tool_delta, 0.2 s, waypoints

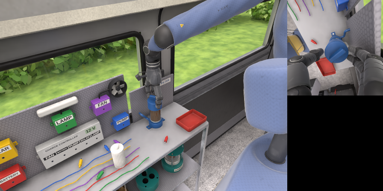R 19 512 759, 0 100 0, -27 0 96, 73, tips 0 -47 177, 15 48 178, -15 49 178. Camera 676, -4 54 84, 100 7 0

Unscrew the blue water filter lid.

R500502501500500547501t500499500i500499500m500500500
